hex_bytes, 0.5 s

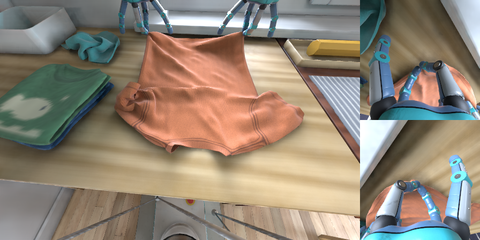R 197 175 435, -2 100 7, -6 7 -100, 0, tips 0 -9 122, 75 0 122, 0 2 118, -75 0 122. L -105 176 452, 3 100 8, 8 -8 99, 0, tips 0 7 121, 75 0 122, 0 -6 120, -75 0 122. Base. Head 0 56. Camera 239, 0 83 56, 100 0 0

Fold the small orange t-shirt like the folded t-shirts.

7E67919987F981A7FDFFF80080080080080080080080080080080080084F87097C80B81E7DDFFF800800800800800800800800800800800800800800800800800
